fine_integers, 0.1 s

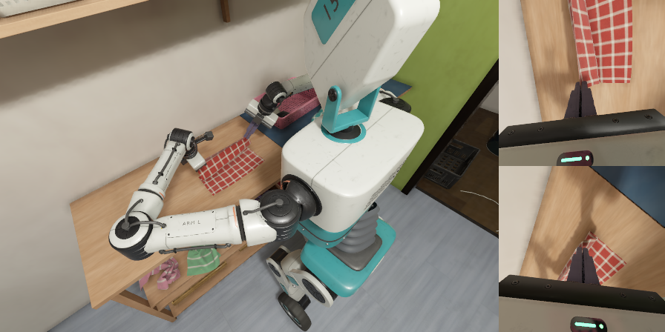R 511 -40 105, 42 29 -86, -79 -36 -50, 2. L 521 227 106, 39 -17 -91, -92 0 -39, 2. Base. Camera -118 419 773, 54 -38 -75, -66 -75 -9
51147,-3951,10453,-22375,14010,-2847,179,52090,22684,10597,-20304,20985,-6031,178,0,0,0

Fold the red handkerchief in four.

54152,-4233,11394,-22523,14012,-2587,36,54998,22592,11481,-20351,21195,-5749,0,0,-2,1
